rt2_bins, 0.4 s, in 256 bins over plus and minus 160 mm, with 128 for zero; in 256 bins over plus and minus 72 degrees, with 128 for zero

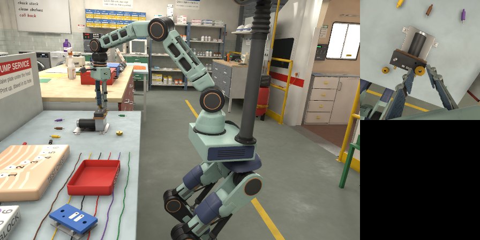R 521 -297 131, 1 -1 -100, 57 -82 1, 40. Base. Camera 397 1008 455, -21 -93 -31, -98 21 5

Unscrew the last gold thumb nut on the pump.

0 128 128 128 128 128 72 209 128 128 128
